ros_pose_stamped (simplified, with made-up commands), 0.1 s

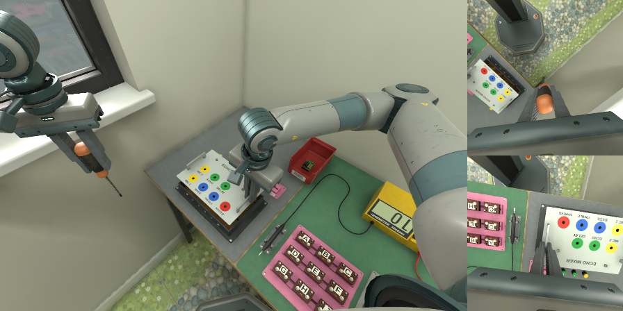R 421 -128 96, 1 0 -100, 82 57 1, 6. L 484 229 258, 0 0 -100, 0 100 0, 29. Base. Head -12 49. Camera 132 -15 629, 64 -14 -75, -21 -98 0
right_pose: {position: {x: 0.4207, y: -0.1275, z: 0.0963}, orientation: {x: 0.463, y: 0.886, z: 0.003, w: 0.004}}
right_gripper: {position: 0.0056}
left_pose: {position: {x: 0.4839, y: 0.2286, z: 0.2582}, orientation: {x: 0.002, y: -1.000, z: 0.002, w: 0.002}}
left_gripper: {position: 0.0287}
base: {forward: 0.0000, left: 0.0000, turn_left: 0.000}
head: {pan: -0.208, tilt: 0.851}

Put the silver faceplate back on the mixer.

right_pose: {position: {x: 0.4157, y: -0.1269, z: 0.0842}, orientation: {x: 0.463, y: 0.886, z: 0.007, w: 0.003}}
right_gripper: {position: 0.0000}
left_pose: {position: {x: 0.4840, y: 0.2287, z: 0.2583}, orientation: {x: 0.001, y: -1.000, z: 0.002, w: 0.002}}
left_gripper: {position: 0.0000}
base: {forward: 0.0000, left: 0.0001, turn_left: 0.000}
head: {pan: -0.206, tilt: 0.851}
